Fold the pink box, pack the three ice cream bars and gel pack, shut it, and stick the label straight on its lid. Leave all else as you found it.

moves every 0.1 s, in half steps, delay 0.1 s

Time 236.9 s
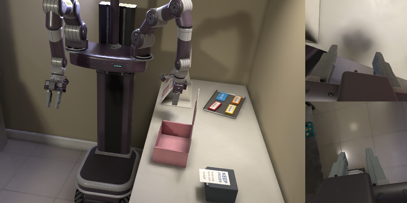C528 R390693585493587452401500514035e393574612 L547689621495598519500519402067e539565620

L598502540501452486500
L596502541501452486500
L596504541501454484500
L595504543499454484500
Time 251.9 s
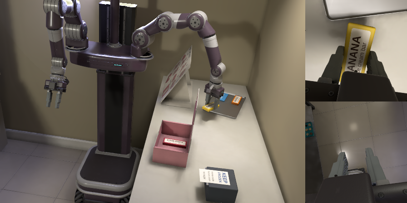C528 R390693585493587452401500514035e393574612 L595698625504600509571503430045e560581634

L410482448489526496500
L410480448492528498500
L410480448498532502500
L410480448501534504500
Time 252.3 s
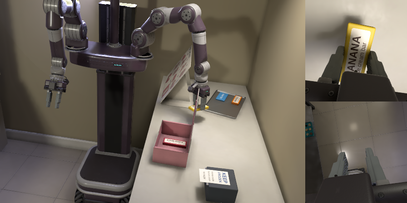C528 R390693585493587452401500514035e393574612 L576694613509600500556495418045e549573627

L411480444503536505500
L414480438505538505500
L422482432507538504500
L433484424509538504500
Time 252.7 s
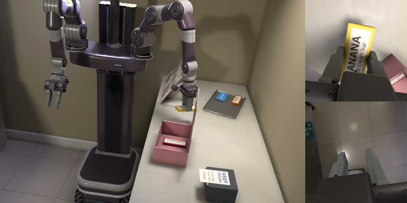C528 R390693585493587452401500514035e393574612 L556690599507600502529500404045e534568615

L446488414508536502500
L455492410504534499500
L464496405502528498500
L473498401501524496500
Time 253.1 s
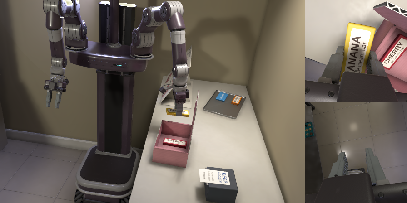C528 R390693585493587452401500514035e393574612 L545688583508600506506506400045e526569607

L477502398499520496500
L481504398497518495500
L484504397495514495500
L488504398491512492500
